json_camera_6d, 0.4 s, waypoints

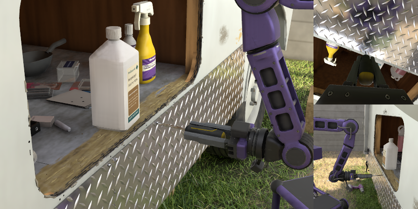R 83 61 1149, -91 -15 39, -40 60 -70, 28. Camera 461, 0 -93 -37
{"arm": {"position": [0.083, 0.061, 1.149], "rotation": [0.123, 0.788, 0.603, -0.398, 0.596, -0.698], "gripper": 0.028}}

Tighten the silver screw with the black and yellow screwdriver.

{"arm": {"position": [0.078, 0.059, 1.150], "rotation": [-0.227, 0.963, -0.146, -0.352, -0.221, -0.909], "gripper": 0.000}}
